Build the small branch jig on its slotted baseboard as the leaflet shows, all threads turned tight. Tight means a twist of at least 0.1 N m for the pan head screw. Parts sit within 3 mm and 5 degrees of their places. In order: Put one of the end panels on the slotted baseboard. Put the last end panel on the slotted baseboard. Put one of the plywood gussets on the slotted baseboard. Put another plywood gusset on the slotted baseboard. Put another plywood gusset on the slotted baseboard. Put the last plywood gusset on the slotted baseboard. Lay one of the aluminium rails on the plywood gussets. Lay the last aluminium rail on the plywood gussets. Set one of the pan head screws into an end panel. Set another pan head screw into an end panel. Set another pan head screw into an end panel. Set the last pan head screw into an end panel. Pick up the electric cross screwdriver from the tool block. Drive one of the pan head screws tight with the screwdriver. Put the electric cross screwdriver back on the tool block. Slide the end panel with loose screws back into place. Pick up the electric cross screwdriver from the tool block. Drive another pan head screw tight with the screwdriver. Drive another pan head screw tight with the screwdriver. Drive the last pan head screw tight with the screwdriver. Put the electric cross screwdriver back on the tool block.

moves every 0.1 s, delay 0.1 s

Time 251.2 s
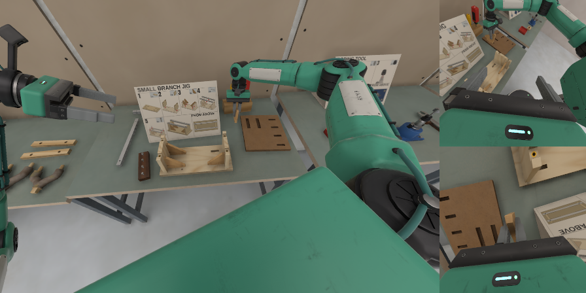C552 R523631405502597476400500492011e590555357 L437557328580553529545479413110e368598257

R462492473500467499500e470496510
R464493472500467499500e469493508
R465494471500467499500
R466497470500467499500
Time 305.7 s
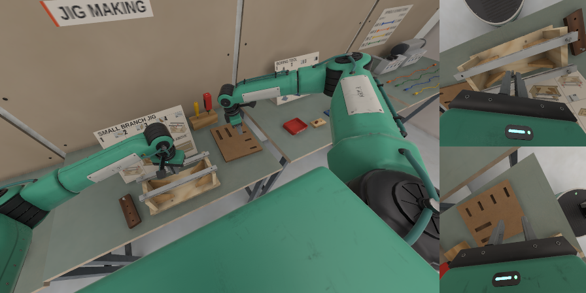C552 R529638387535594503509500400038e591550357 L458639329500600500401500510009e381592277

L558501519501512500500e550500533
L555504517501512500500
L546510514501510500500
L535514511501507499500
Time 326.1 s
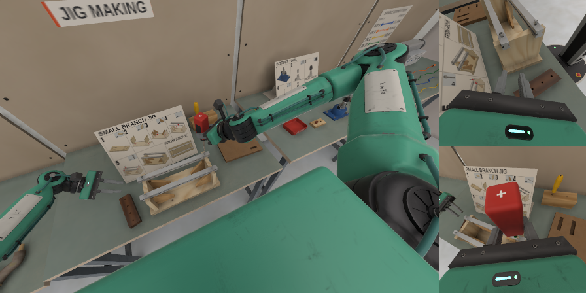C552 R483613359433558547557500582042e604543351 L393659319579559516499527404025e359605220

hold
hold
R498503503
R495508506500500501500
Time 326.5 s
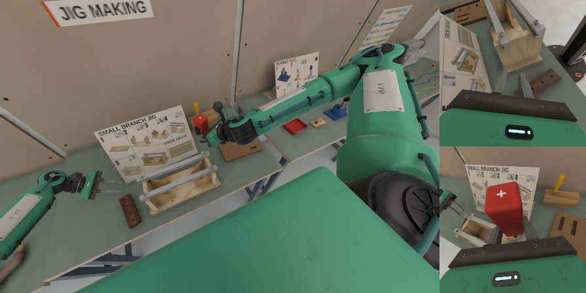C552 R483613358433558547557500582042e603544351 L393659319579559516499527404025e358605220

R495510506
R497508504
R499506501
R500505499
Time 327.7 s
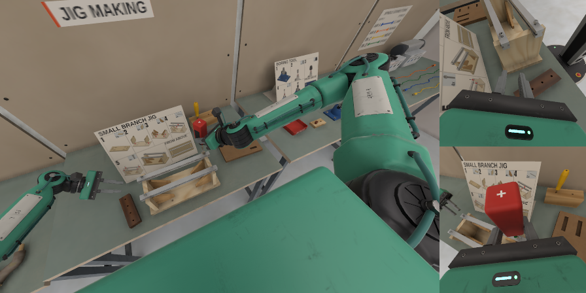C552 R481621361432557546557501582042e601550353 L393659319579559516499527404025e359605220

hold
hold
R501503499
hold
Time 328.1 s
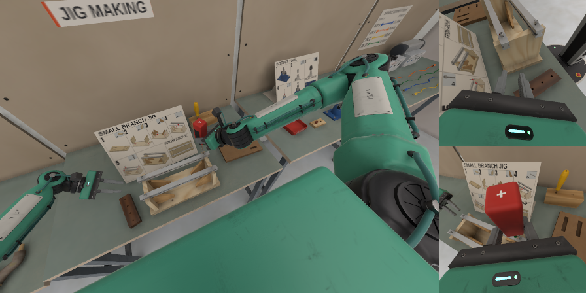C552 R481621361432556547557501582042e601550353 L393659319579559516499527404025e359605220

hold
R502504500
hold
hold
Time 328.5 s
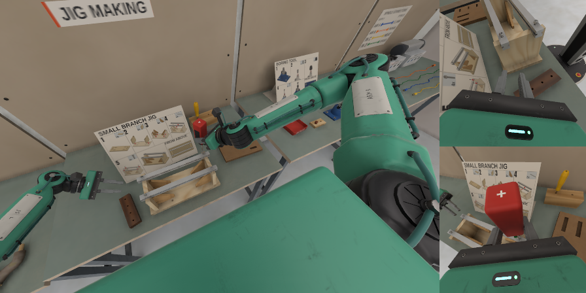C552 R481621361431556547557501582042e601550353 L393659320579559516499527404025e358605220

hold
R502505499
hold
hold
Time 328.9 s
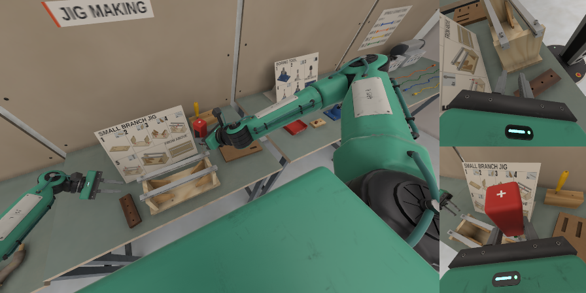C552 R481621361431555547557500582042e601550353 L393659320579559516499527404025e359605220

hold
R502506499
hold
hold
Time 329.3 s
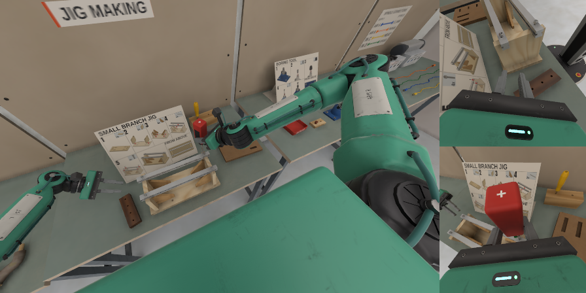C552 R481621361431556547557500582042e601551353 L393659320579559516499527404025e358605220

hold
R502507499
hold
hold
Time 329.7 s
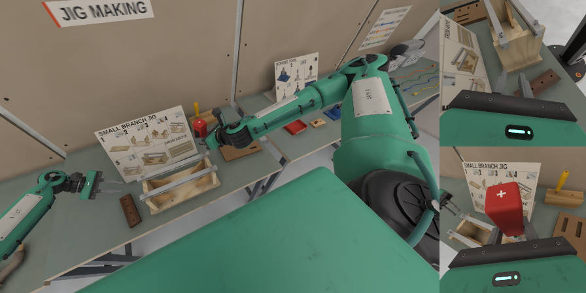C552 R481621361431555547556500583042e601550354 L393659320579559516499527404025e358605221

hold
hold
R501507499
hold
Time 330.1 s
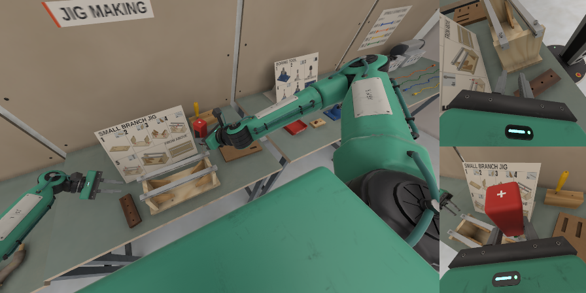C552 R481621361431555547556500583042e601551353 L393659320579559516499527404025e358605221

hold
R501508499
R502510499
R501510500
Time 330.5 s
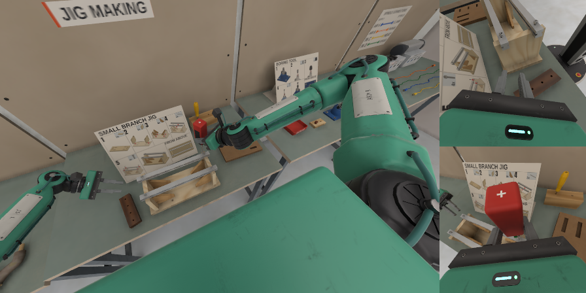C552 R481621361431555547556500583042e601551353 L393659320579559516499527404025e358605221

hold
hold
hold
hold
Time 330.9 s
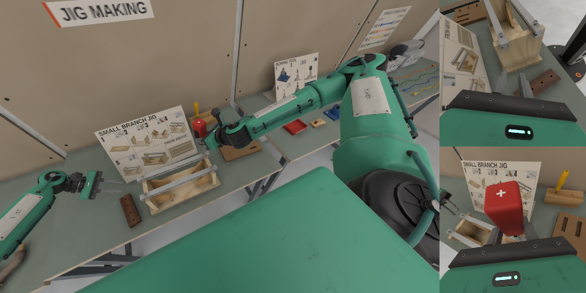C552 R481621362432556547556500583042e600550354 L393659320579559516499527404025e359605221

hold
R501504500
R500500500498500498500
R499499500499496499500
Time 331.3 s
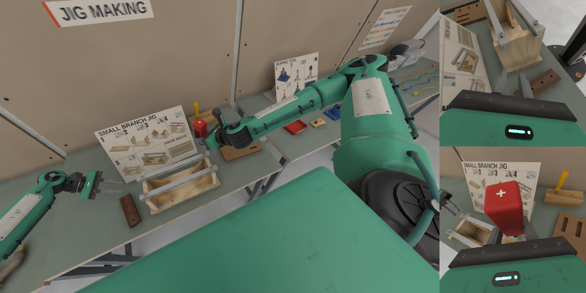C552 R481621361432556547557500582042e601551354 L393659320579559516499527404025e358605221

R499497499500492499500
R501493498500496500500
R502487498500503500500
R503485497500506500500
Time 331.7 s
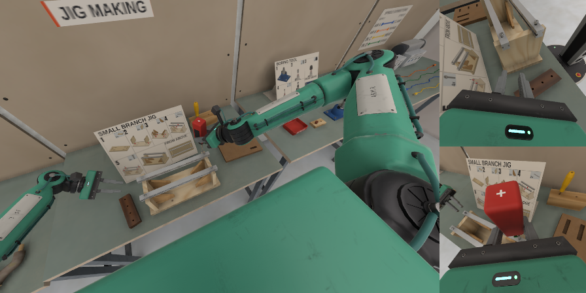C552 R481620361430557542552501585042e602548352 L393659319579559516499527404025e358605220

R504486495501505500500
R505488493
R506489492
R505492494
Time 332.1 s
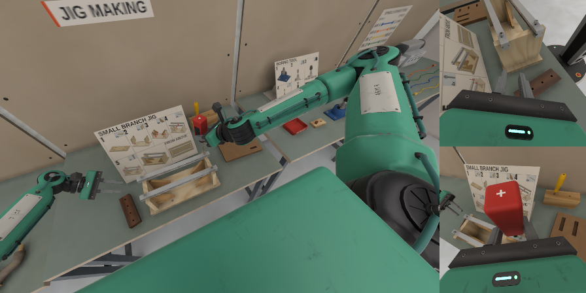C552 R482614359433557547557500582042e602546352 L393659319579559516499527404025e359605220

hold
hold
hold
hold
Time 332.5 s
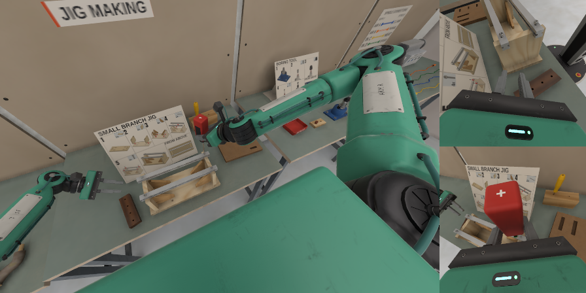C552 R483613358433557547557500582042e603545351 L393659319579559516499527404025e358605220

hold
R501500498
hold
hold
hold
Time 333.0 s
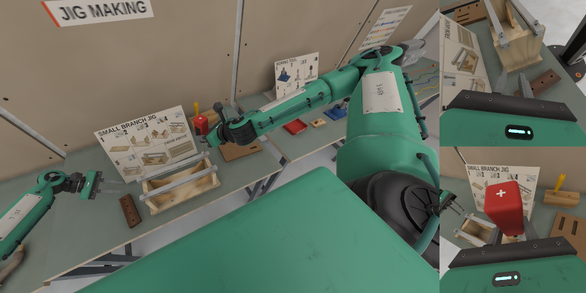C552 R483614358433557547557500582042e603545351 L393659319579559516499527404025e358605220

R500503504500500500500
R499508508
R499511508
R500510506500500500500
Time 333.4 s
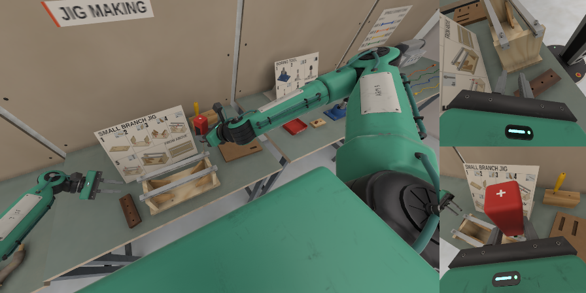C552 R482616361433558546557500582042e603546352 L393659319579559516499527404025e358605220

R501507502
R501505500
R502506498500500500500
R502509498
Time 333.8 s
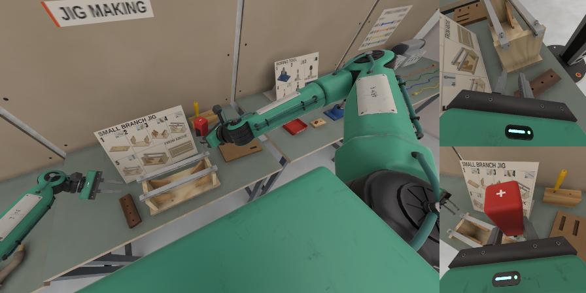C552 R482620362433558546557500582042e602548352 L393659319579559516499527404025e358605220

R502510499
hold
hold
hold
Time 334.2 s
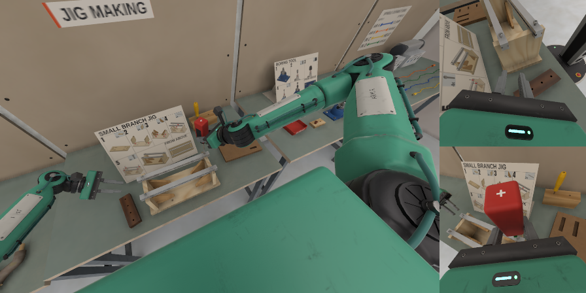C552 R482620362432556547557499582042e602549353 L393659320579559516499527404025e358605221

R501510500
hold
R501511500
hold
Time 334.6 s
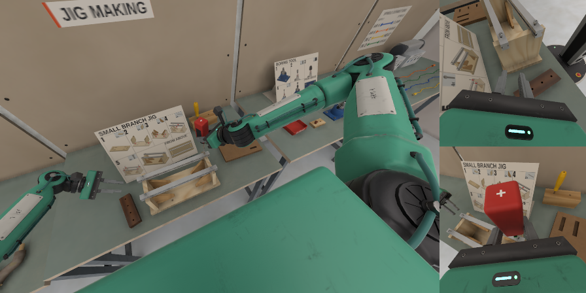C552 R483620362432557547557499583042e602549353 L393659320579559516499527404025e358605221

hold
hold
hold
R501511501
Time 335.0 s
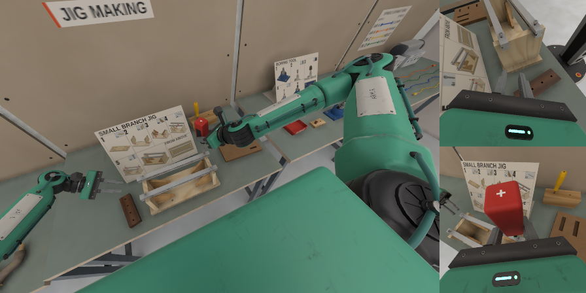C552 R483620362432557547557499583042e602550353 L393659320579559516499527404025e358605221

hold
hold
hold
R500511500
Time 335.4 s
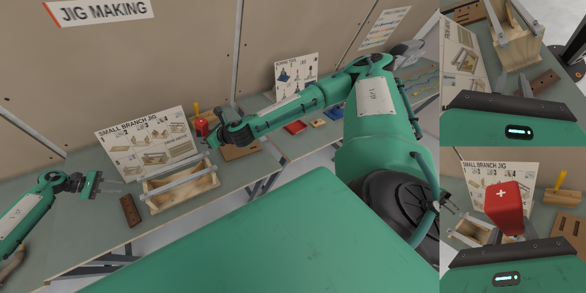C552 R483620362432557547556500583042e602550353 L393659320579559516499527404025e358605221

hold
hold
hold
R501511501
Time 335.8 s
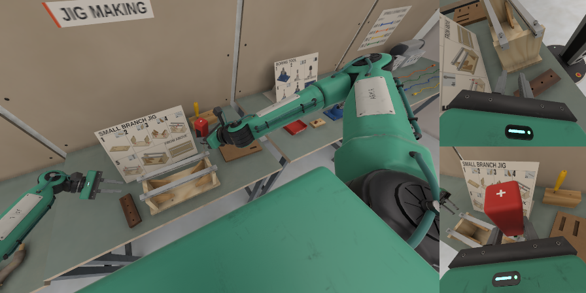C552 R482621362432557547557499583042e602550353 L393659320579559516499527404025e358605221

hold
hold
hold
hold
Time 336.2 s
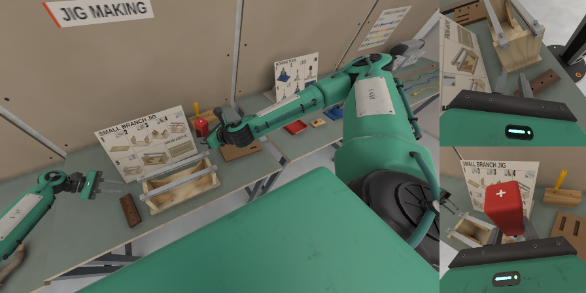C552 R482621362432557547556500583042e602550353 L393659320579559516499527404025e358605221

R501511500
hold
hold
hold
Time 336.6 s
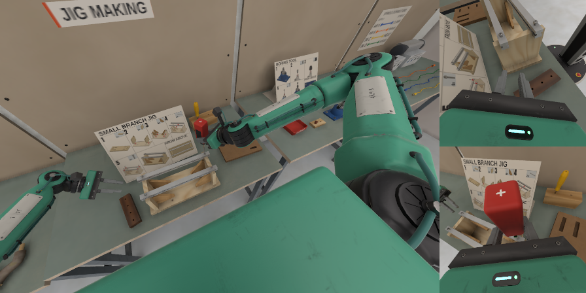C552 R482621362432557546555498584042e602549353 L393659320579559516499527404025e358605221

hold
R502509503497504500500
R501509504496505500500
R501508503496501500500
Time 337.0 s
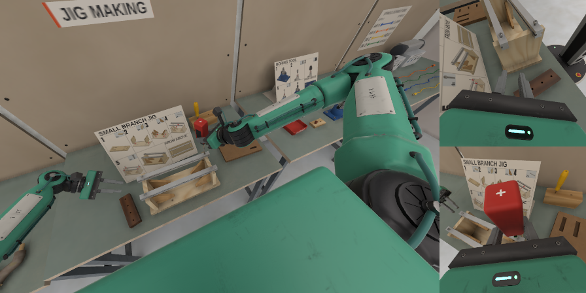C552 R482621362432557546555499583042e602549353 L393659320579559516499527404025e358605221

R499507501497497500500e499496501
R491500497
R478493490501501499500
R460488480502504502500
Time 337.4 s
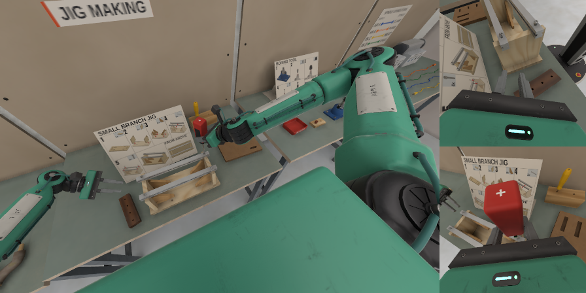C552 R480621362433560544554499584042e600546353 L393658320579559516499527404025e358605220

R445486472502504507500
R441487469501505509500
R442488470500506510500e431520514
R443488468499508510500
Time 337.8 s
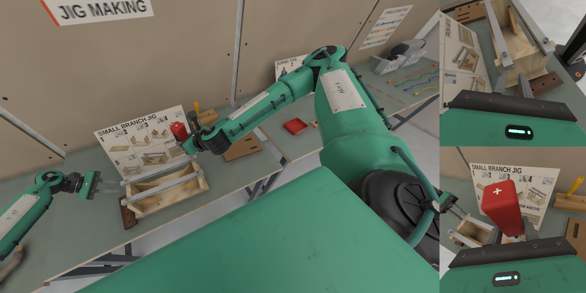C552 R460616352433555550559498581043e577548361 L393658319579559516499527404026e359604219

R448493472499511505500
R449494473499516501500
R450494473498520498500
R451496472497522496500
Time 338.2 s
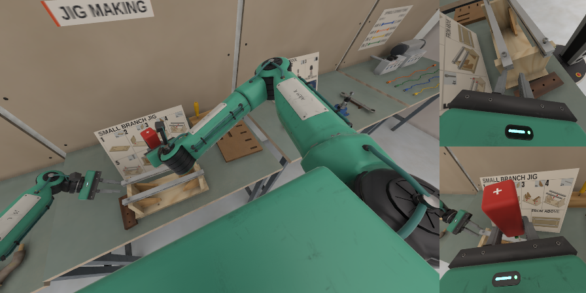C552 R437614341441553561573503568043e544556362 L393658319579559516500527404025e359604219

R455498472496522496500
R463505476497519497500
R474512481497514498500
R487509489498508500500
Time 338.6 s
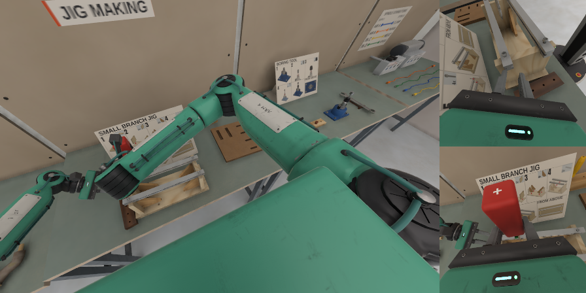C552 R419616331465559573590501543043e510563351 L393659319579559516500527404026e359604220

hold
R502499499
hold
hold
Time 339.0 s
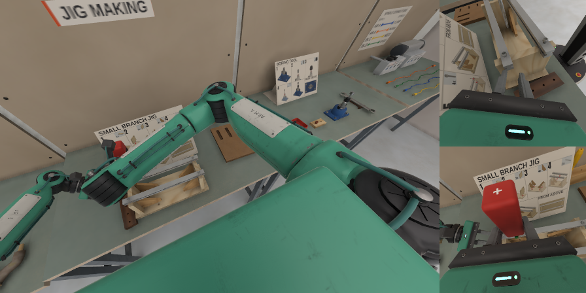C552 R417618329468560573592502539043e504566347 L393658319579559516500527404025e359604220

hold
R502498500
hold
hold
hold
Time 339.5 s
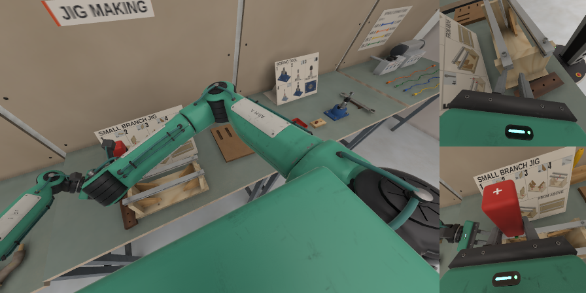C552 R417618329468560573592501539043e504566347 L393659319579559516500527404025e359604220

R508486506 L501507495498497500507
R516475514500500501500 L498515490495493499518
R527478527500500502500e533484520 L502518488493490497500
R537489539501501503500e548488525 L506515489492488497511
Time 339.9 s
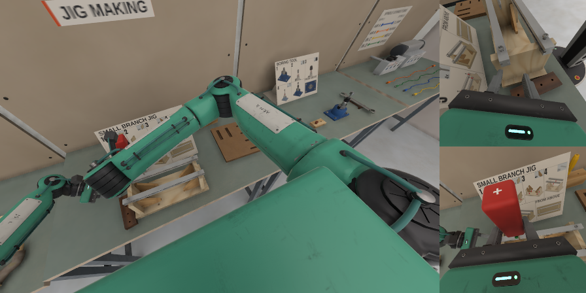C552 R421612333467560573592502539043e508563350 L393663317579559519506523403043e359605218

R541497547501501504500e554493523 L509514490492487497500
R540500548500501504500e557495520 L510514491492486497510
R538501549501501503500 L509515490492486496500
R537502549501500502500 L509514489492487496505
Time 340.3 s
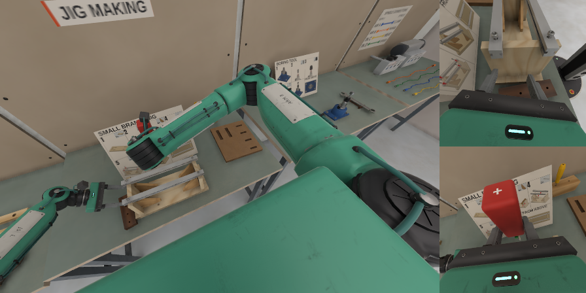C552 R436611353465558574592507538043e529559359 L396669313577558527526510404064e359606211

R535502550501500502500 L512515493493489497500
R535502551502500503500 L514514498495493499500
R534503553502499503500 L510509500498496500500
R532504553502499502500
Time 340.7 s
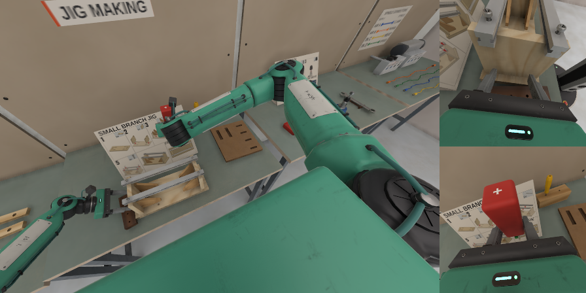C552 R451613375463555575592509539043e553558363 L400675311575558532539500408069e360608207

R530504553502499502500 L502499499500500500500
R529504553e536498496
R528504554502499501500e529495496
R526504554502498501500e523497496
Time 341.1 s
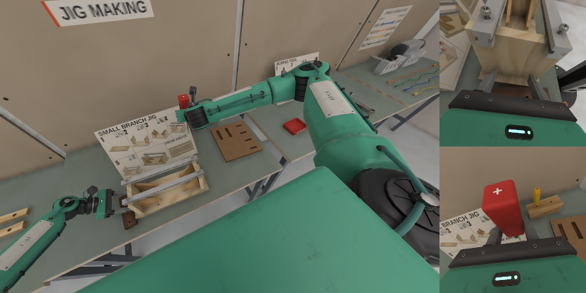C552 R463616398461553575591510540043e571558362 L400676311575558532540500408069e361609206

R524506555502498501500 Le499500504
R523505556502498500500 L500498500
R522507556
R520508555501498500500
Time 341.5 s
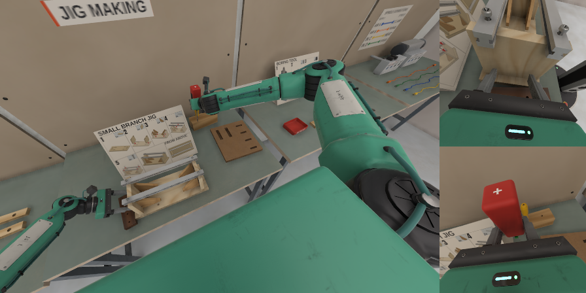C552 R473619422459552575590509543043e580556360 L400675311575558532540500408069e360608206

R518510556501498499500
R516512556501498499500
R513516555501498498500
R510521551501498498500
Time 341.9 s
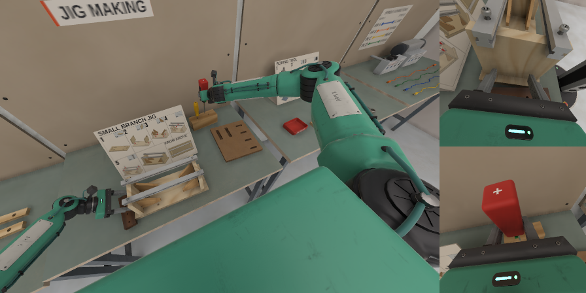C552 R480625446457552574588508546043e578558361 L400675311575558532539500408069e360608206

R506527539501498498500
R503529525
R501519511
hold
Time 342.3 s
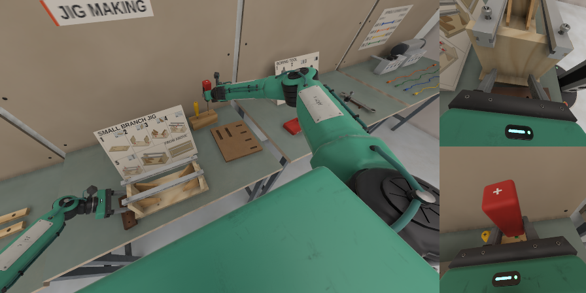C552 R483636461456553573587505548043e567563362 L400676311575558532539500408069e360608206

hold
R500498497500500500500
hold
hold
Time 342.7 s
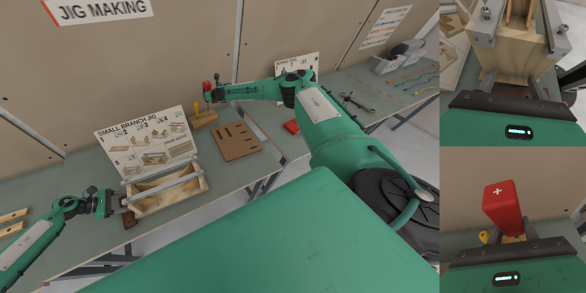C552 R483637462457553573587505548043e566565362 L400675311575558532539500408069e360608206

hold
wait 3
R500498498
hold
hold
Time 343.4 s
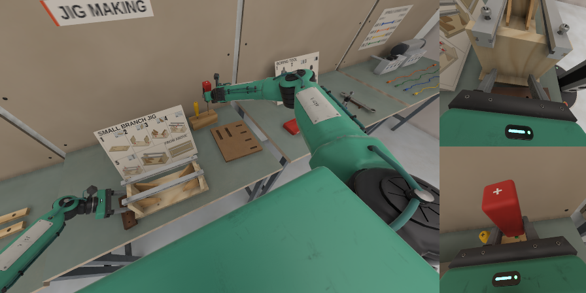C552 R483637461457553573587505548043e565564362 L400676311575558532539500408069e360608206

R501498498
L502499500
L505499501
L509499502
L511499503
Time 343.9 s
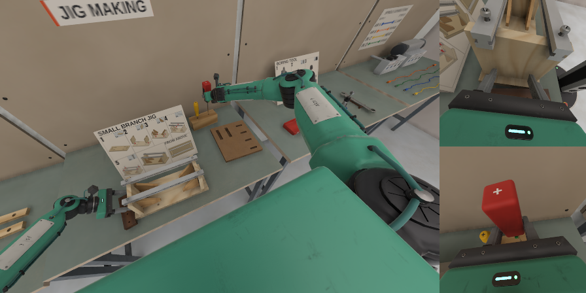C552 R483637461457553573587505548043e566564362 L401676311575558532539500408069e360608206

L513499504
L516499506
L516498506
L516498506
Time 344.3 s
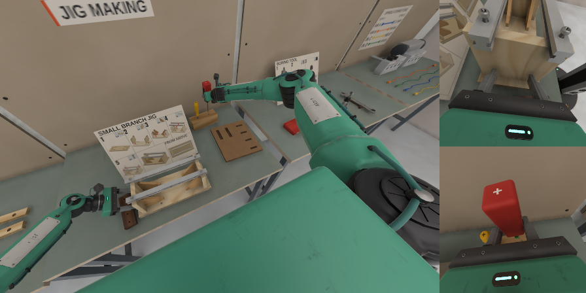C552 R483637461457553573587505548043e566564362 L406676313575558532540500408069e361609208

L516499506
L517499506
L516499505
L516499505
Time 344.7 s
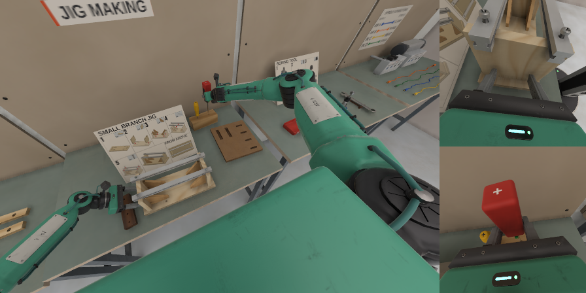C552 R483637461457553573587505548043e566564362 L412676316575558532540500408069e362611210

L514499505
L512498504
L508498502
hold
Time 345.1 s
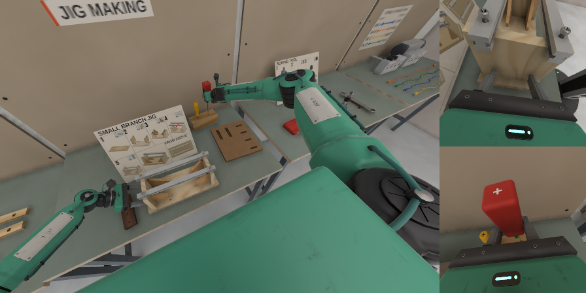C552 R483637461457553573587505548043e566564362 L416676317575558532540500408069e363612212

hold
L487495493
L470490486
L459484482
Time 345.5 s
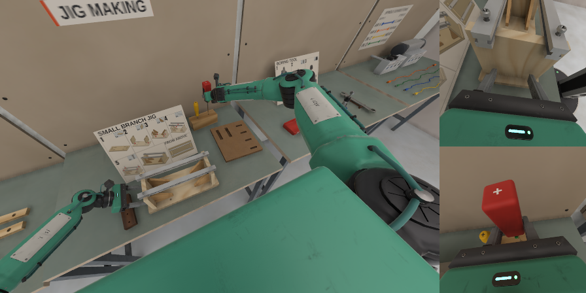C552 R483637461457553573587505548043e565564362 L412674315575558532540500408069e362611211

L458478480
L457475480
L457474480
L458475481
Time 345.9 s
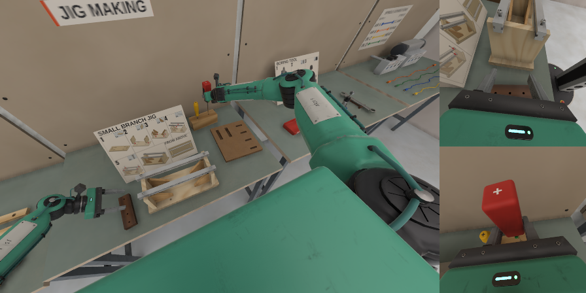C552 R483637461457553573587505548043e566564362 L394666308575558532540500408069e357603203

L462476482
L476485488
hold
L501499499
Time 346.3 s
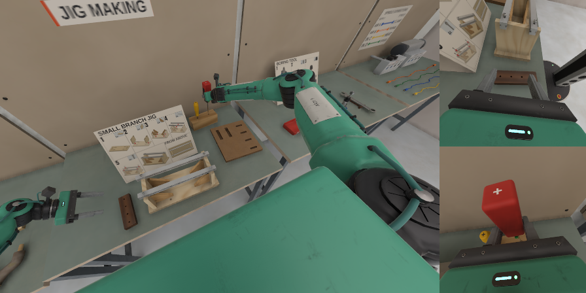C552 R483637461457553573587505548043e566564362 L381658302575558532540500408069e354595197

hold
hold
R503503498
R504508498
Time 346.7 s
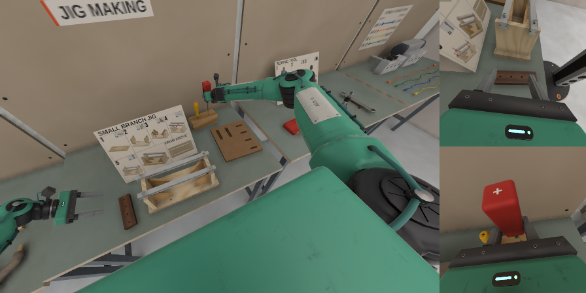C552 R483637461457553573587505548043e566564362 L381658302575558532539500408069e354595197

R504511499
R502510499
R501505499
hold
